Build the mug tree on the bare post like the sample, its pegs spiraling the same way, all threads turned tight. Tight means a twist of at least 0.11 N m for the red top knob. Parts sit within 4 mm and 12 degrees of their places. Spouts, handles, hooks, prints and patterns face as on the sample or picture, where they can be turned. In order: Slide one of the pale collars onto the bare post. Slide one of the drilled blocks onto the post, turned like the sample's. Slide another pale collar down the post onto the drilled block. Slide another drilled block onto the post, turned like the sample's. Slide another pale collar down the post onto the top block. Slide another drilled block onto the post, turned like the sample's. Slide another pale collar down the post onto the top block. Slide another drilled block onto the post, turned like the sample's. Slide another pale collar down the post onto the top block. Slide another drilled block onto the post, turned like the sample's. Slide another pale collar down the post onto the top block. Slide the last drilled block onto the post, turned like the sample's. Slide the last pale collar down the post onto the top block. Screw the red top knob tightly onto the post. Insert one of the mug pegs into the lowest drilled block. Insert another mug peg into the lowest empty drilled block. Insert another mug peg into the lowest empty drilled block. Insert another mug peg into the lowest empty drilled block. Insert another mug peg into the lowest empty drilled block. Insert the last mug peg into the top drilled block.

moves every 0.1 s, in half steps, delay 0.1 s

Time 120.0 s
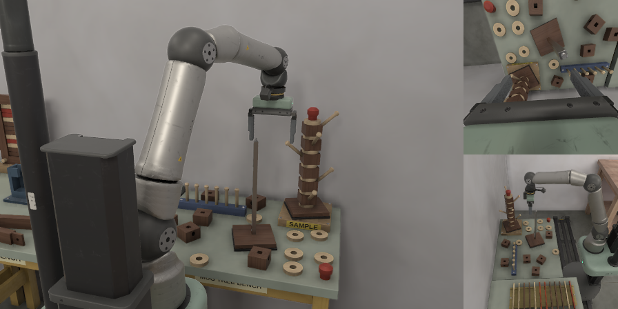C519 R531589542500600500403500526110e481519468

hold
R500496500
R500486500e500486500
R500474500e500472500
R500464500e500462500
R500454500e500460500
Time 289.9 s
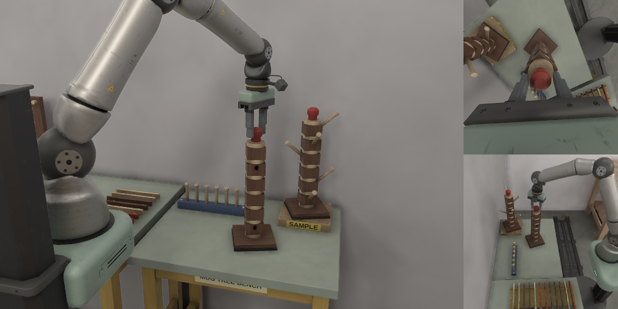C519 R519583535500600500442500419045e463488474

R500500500500426500500
R500500500500452500500
R500500500500464500500
R500500500500466500500
R500500500500468500500
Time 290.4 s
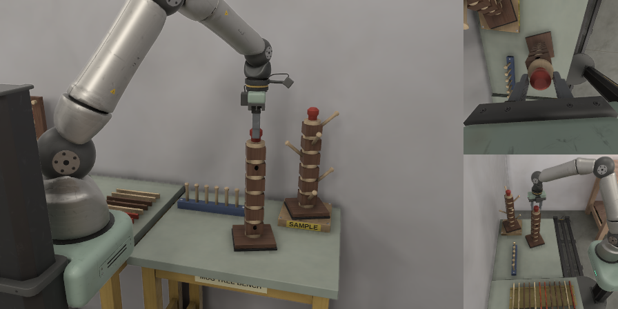C519 R519583535500600500496500400045e466489471

R500500500500462500500
R500500500500436500500
R500502500500414500500e522508479
R500502500501420501500
R500500500500440500500
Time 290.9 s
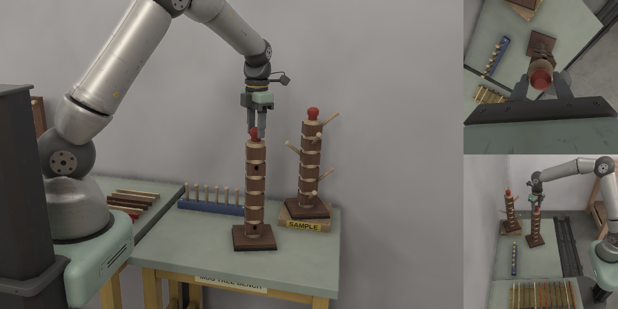C519 R519583535500600500552500414045e469490468

R499498501500464500500
R500500500500482500500
hold
hold
R499500501500500500497
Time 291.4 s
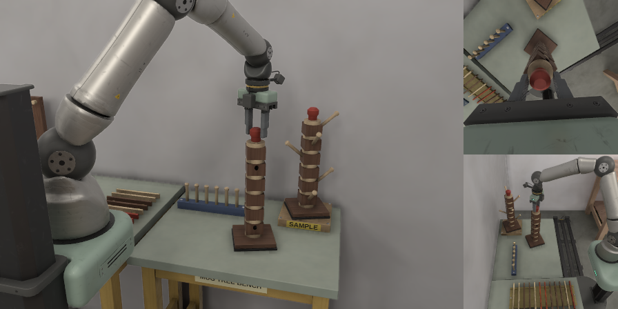C519 R520583535500600500571500430045e471491466

hold
R500500500500500500497
hold
R500500500500500500497
hold
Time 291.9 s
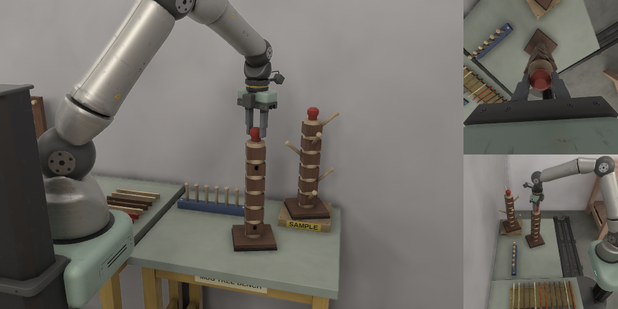C519 R519583535500600500571500430037e471491466

R500500500500500500497
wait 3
R500500500500514500500
R500500500500532500500
R500500500500562500500
R500500500500590500500
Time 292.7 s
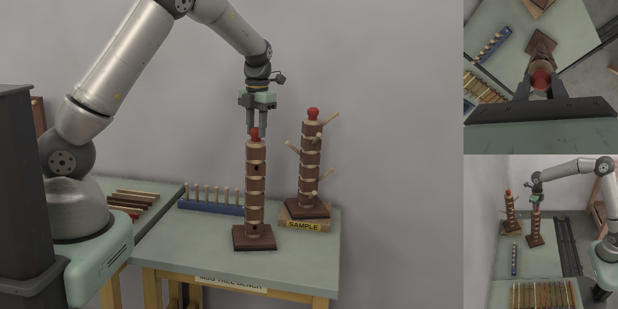C519 R519583535500600500562500422036e470491467

R500500500500602500500
R500500500500604500500
R500500500500602500500
R500500500500602500500
R500500500500604500500
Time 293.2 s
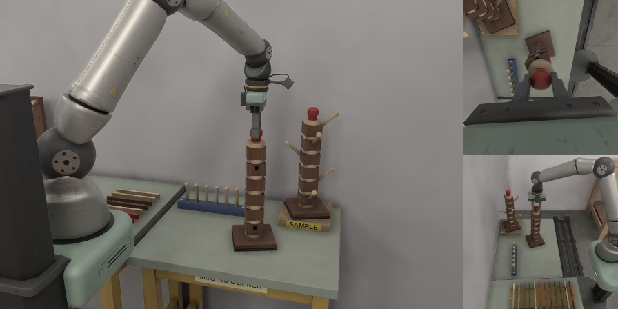C519 R519583535500600500474500403036e465489472

R500500500500604500500
R500500500500602500500
R500500500500602500500
R500500500500604500500
R500500500500604500500
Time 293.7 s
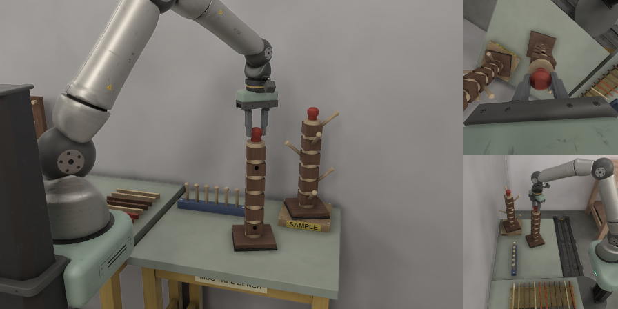C519 R519583535500600500405500469036e461488477

R500500500500602500500
R500500500500602500500
R500500500500604500500
R500500500500604500500
R500500500500602500500
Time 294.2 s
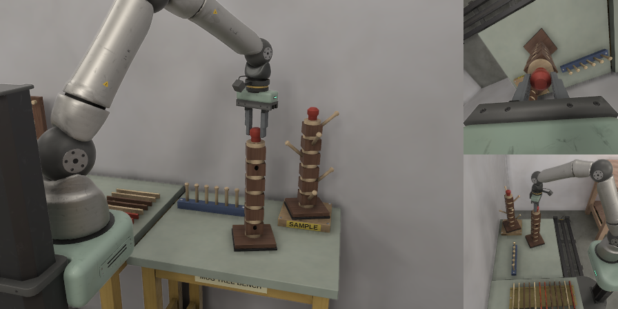C519 R519583535500600500423500563036e456488481

R500500500500602500500
R500500500500604500500
R500500500500604500500
R500500500500602500500e492502512
R500500500500602500500
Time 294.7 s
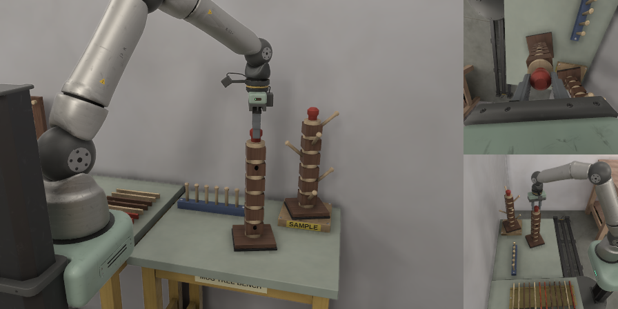C519 R519583535500600500511500599036e452488486

R500500500500604500500
R500500500500486500500
hold
hold
hold
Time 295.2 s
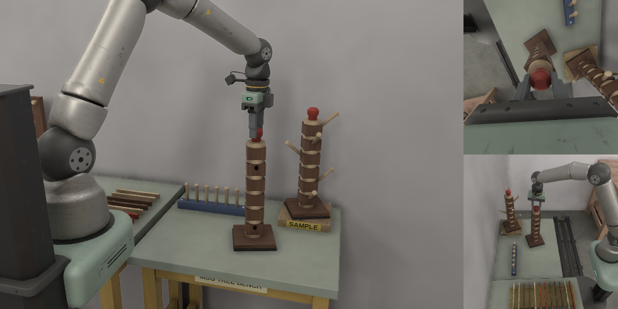C519 R519583535500600500542500591036e452488487

hold
R500500500500514500500
R500500500500528500500
R500500500500526500500
R500500500500520500500
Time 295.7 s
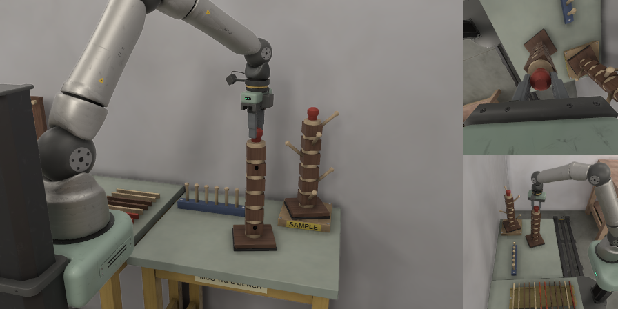C519 R519583535500600500551500586036e451488487

R500500500500524500500
R500500500500530500500
R500500500500528500500
R500500500500526500500
R501500499500522500500
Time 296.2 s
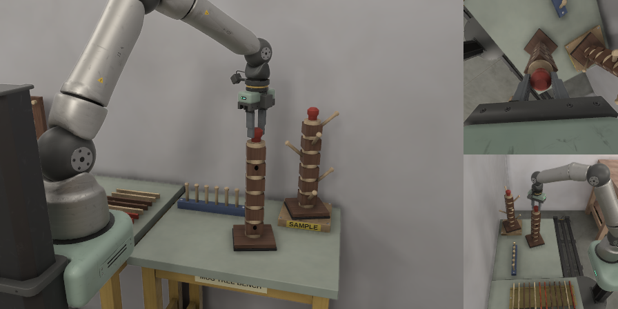C519 R519583535500600500569500572036e450488489

R500500500500520500500
R500500500500518500500
R500500500500516500500
hold
hold
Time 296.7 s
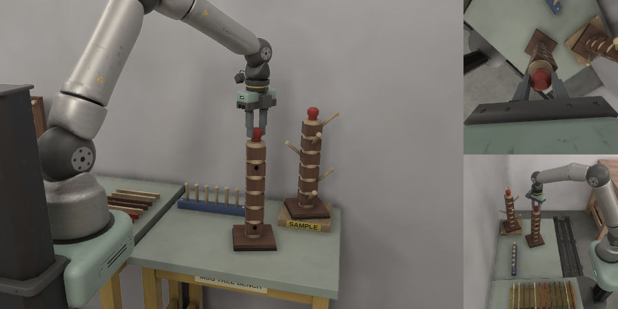C519 R519583535500600500579500561036e450489490

hold
hold
R499500499
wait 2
R499500499500504500516
hold
R500500500500504500500
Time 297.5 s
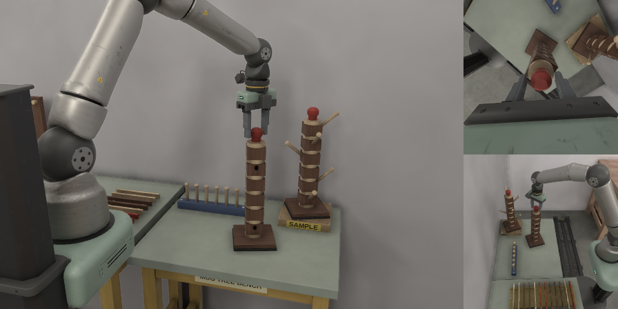C519 R519583535500600500580500560052e450488489

hold
R500494500
R500480500
R499468501500498500500
R496464504501492501500
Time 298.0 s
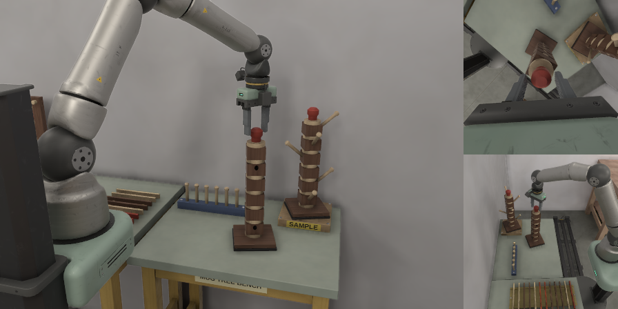C519 R519580535500600500580500559052e449488489

R490468507503482503500
R485480510503474503500
R481494512503468503479
R481504512504464504500
R481508512503464506500
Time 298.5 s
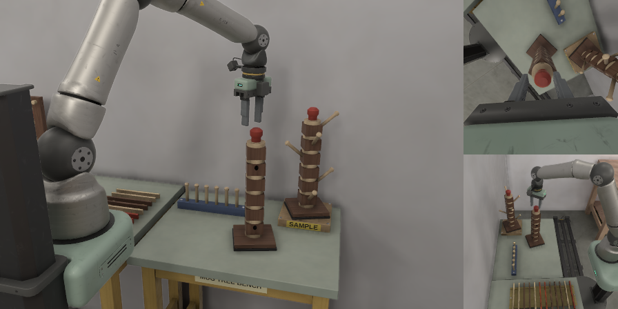C519 R515575537497600502565500576032e448486486

R479510513503464506500
R478512515503464506500
R479512513502464504500
R479514513502462504500
R476516516503462506500
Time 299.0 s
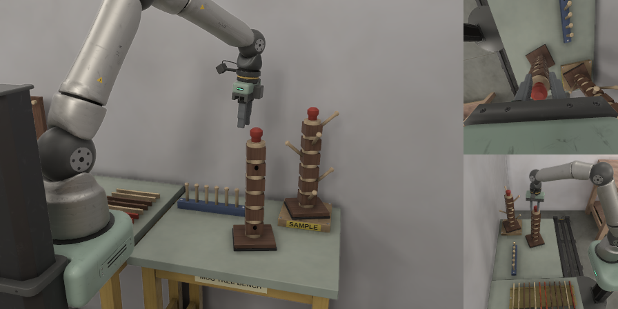C519 R510578541492600503535500594031e449487486

R476518516502464507500
R477520519500464506500
R477522519500464506500
R475522521500464506500
R477524522500464506500
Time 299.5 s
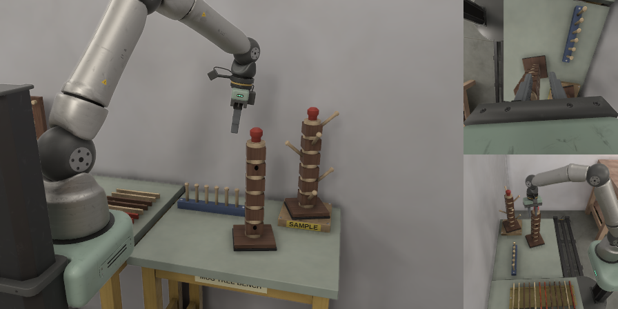C519 R503583546485599500499500600031e451489489

R475528523499464507500
R474530522499464507500
R475530523499464507500
R474530525499464507500
R473534526497464506500
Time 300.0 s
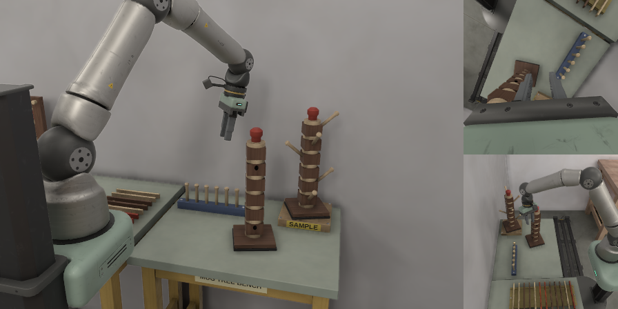C519 R496591553480598493465500594031e454494495

R473534526497464506500
R473536526497464506500
R474536528496464504500
R474536528496464504500
R474538528496464504500
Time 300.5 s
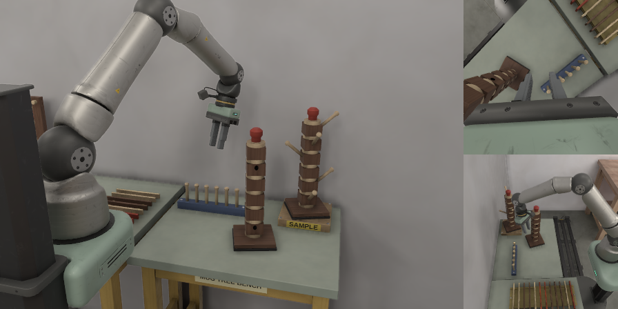C519 R489601560480596482434500575031e456501503

R474538528496464504500
R474536528496464504500
R474536528494464503500
R476536529494464503500
R476538529494464503500
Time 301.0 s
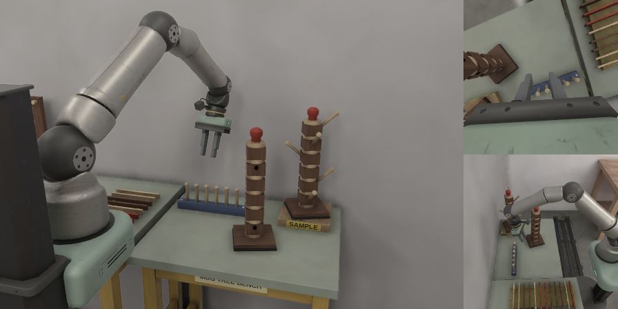C519 R482611568484594471412500548031e456511513

R477538528494464503500
R477536528493464502500
R477536528494464500500
R476536529494462500500
R477536528494462500500
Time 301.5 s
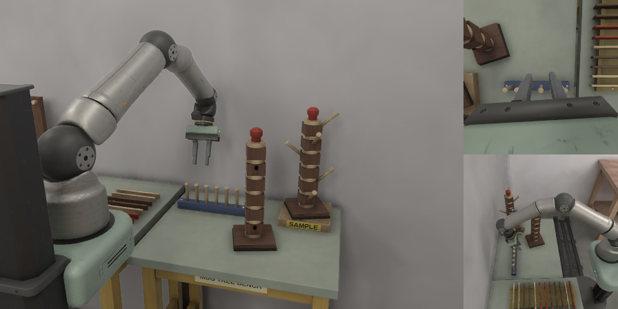C519 R475621576494592461401500515031e453522523

R476538529494464500500
R477538530493464499500
R478536529493464499500
R477536530494464500500
R477536530494464497500
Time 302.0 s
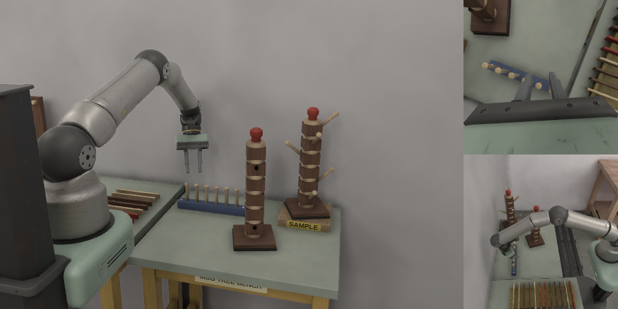C519 R469632584509589456402499479031e447535532

R478536529494466497500
R480534528494468497500
R485526522497474497500
R489518515499482499500
R496508507500490500500
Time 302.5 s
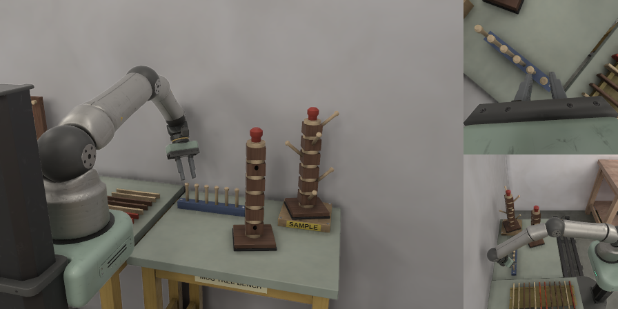C519 R463640592524587456412500452031e439546538

R500504503
hold
hold
R497508497499498499500
R496520493499496499500
R496544493
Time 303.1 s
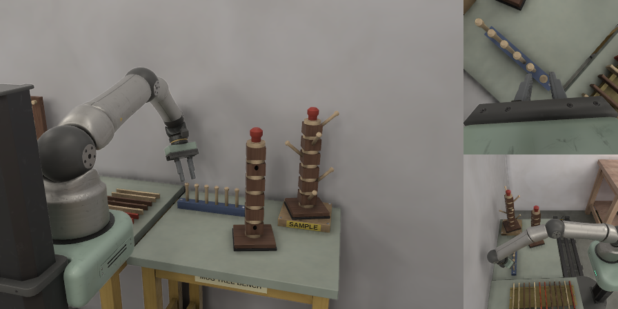C519 R463642592525587457414500449031e438548539

R500558497501498499500
R500556500
R500540500
R500524500
R500514500500500500469
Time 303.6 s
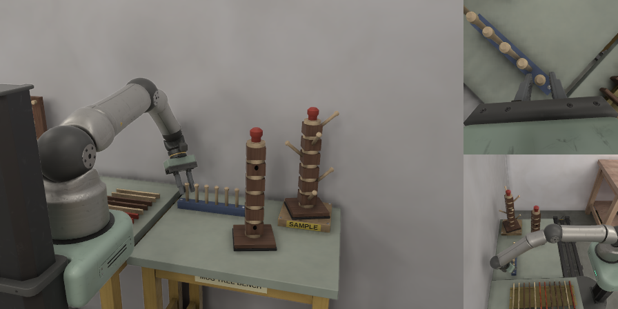C519 R462654591527586457415500447031e437556540

R500506500
R500504500
hold
hold
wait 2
R500490500
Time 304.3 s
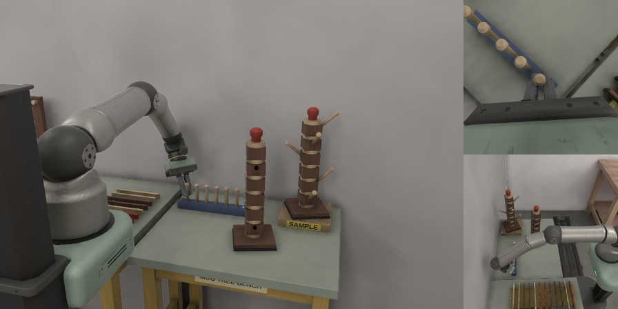C519 R462656591527586457415500447009e437557540

R500476500
R500460497
R501452490501500501500e515450490
R505460472504502504500e522430479
R510472452509502505500
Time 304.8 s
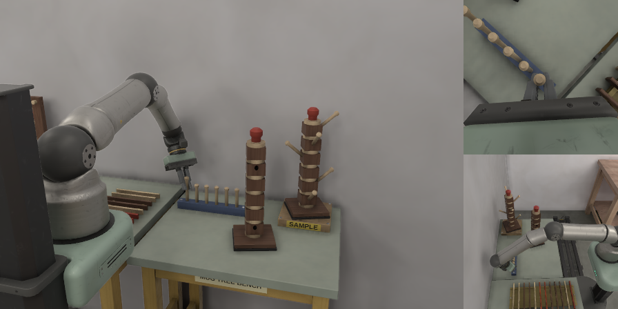C519 R462649590527587458415501447009e438549539

R512478429512502508500
R513476413513502509500
R515474408515504511500
R514474406516504509500
R514474406516502509500
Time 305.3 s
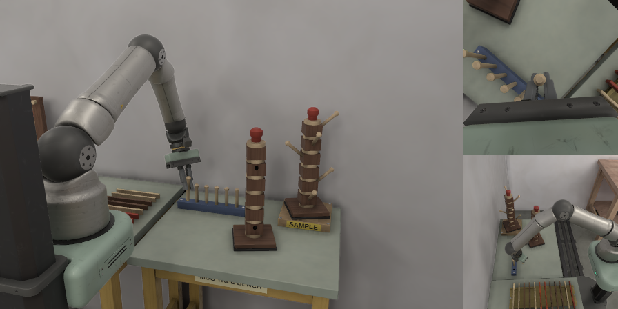C519 R466641570519593468414500449009e446522526

R512474408513502509500
R514474406513504509500
R515474408515504511500
R517476409516504509500
R521478410516504509500
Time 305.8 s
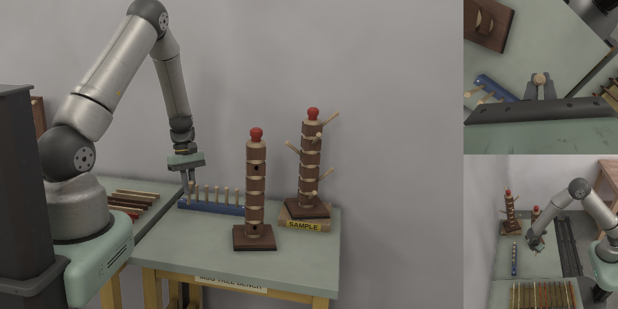C519 R470634544510598483412501452009e452501506

R534480414517508511500
R548482419520512511500
R563490433523516511500
R575496447523520511500
R586504463522524509500
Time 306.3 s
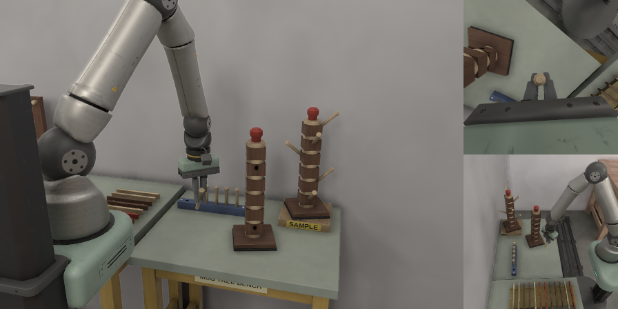C519 R481629522500600501408501460009e462491482

R593508477523526508500
R596512488523526505500
R599514494521528504500
R592516498519526504500
R579514500517522502500
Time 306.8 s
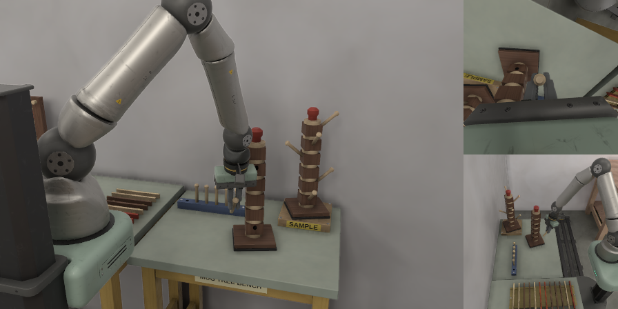C519 R506632516497597523401500484009e481498462

R557510501514516500500
R534504499507510498500
R516502501503504500500
hold
hold
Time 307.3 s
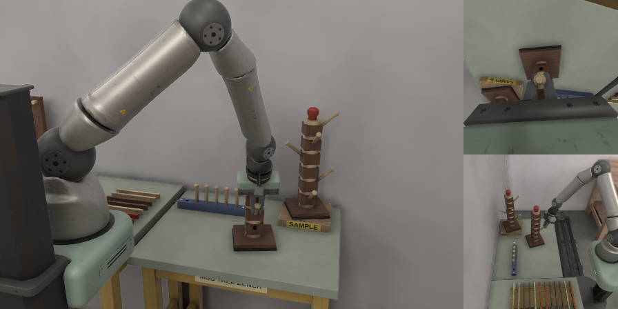C519 R520634516500594533400501497009e489505453

hold
hold
R500512497
R498526496
R500538497
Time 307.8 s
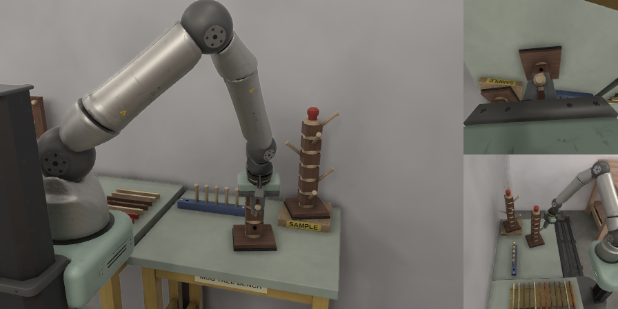C519 R520636515499594533400500497009e490506453

R500542497
R500538503
R500530506
R500520511
R500514514
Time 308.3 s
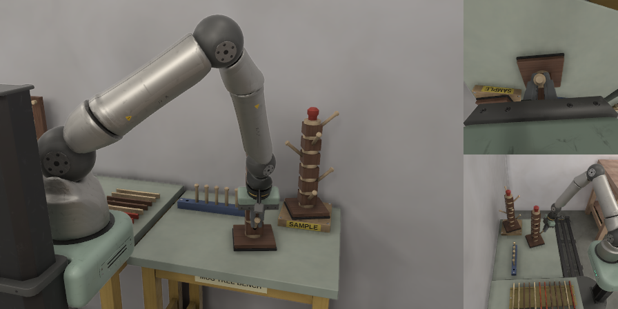C519 R520646516499594533400500497009e495513456

R500512514
R499512513
R499512516
R498514517
R499512516
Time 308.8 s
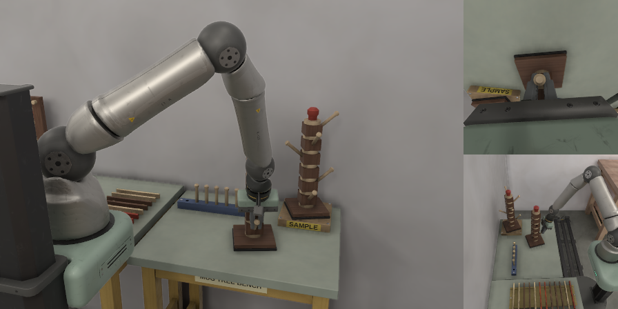C519 R520649520500594533400500497009e496516460

R499512513
R499508510
R500506506
hold
hold
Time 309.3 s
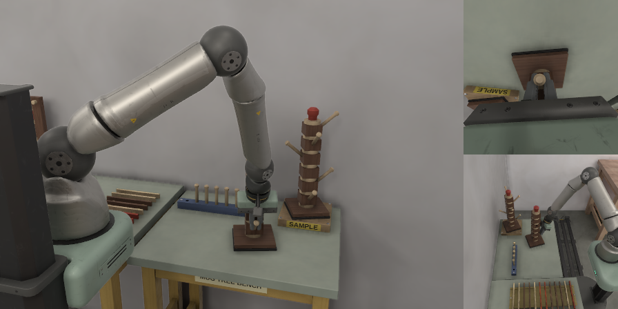C519 R520651522499594533400500497009e497518463

R500500500
hold
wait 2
R500500500500500500522
hold
hold
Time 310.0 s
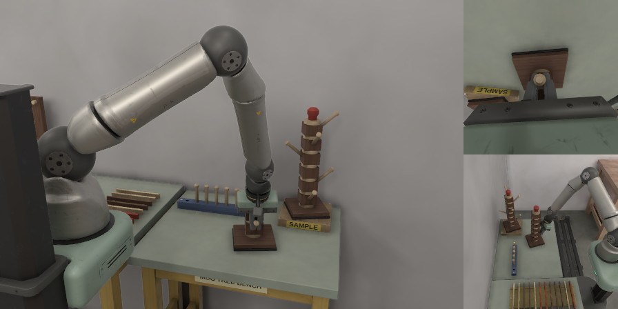C519 R520651523499594533400500497021e497518463

hold
R501496499
R501488493
R498474482
R496452466
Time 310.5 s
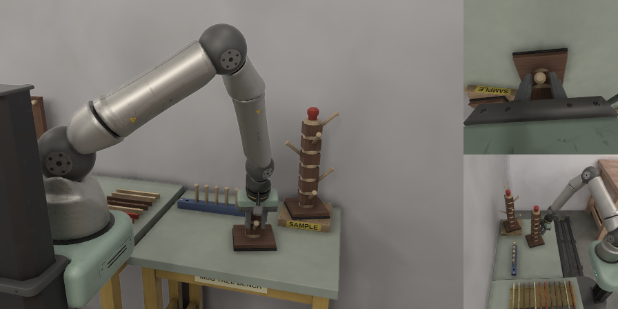C519 R520649521499594533400500497031e497517462

R488442448497498500500
R476448429492494500500
R465462426487490499500
R458474442487488499500
R452484472484486499500
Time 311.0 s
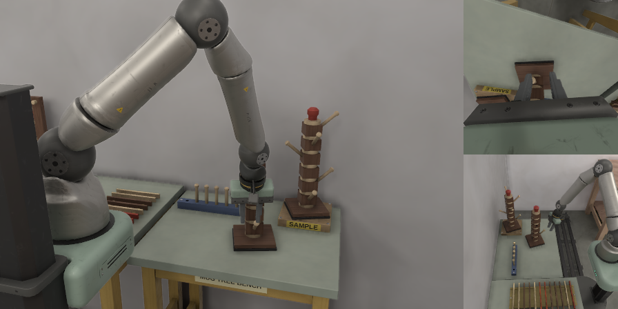C519 R514636505499596526400501492031e487503452

R444492505477482498500
R435496535473480497500
R434498559473478494500
R436502571473478494500
R440504581474478492500
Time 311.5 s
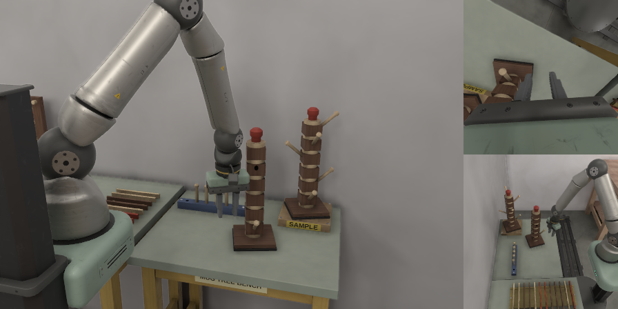C519 R497634512499600505404501473031e474496472

R446506584476480491500
R451506585477480492500
R455506589480480492500
R459508591481480491500
R465510593483480489500
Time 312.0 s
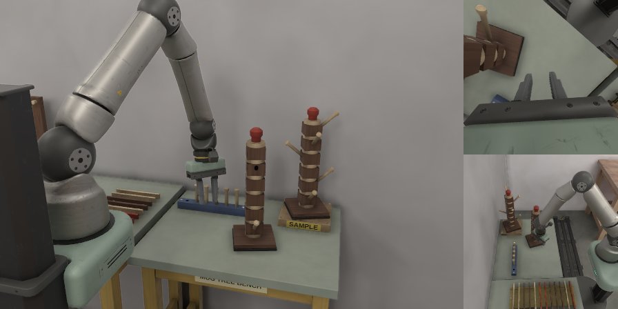C519 R483636536508598483411500455031e459500500

R471510596483482489500
R475510597484482491500
R476510598487480491500
R481510597488480489500
R482512598488482489500
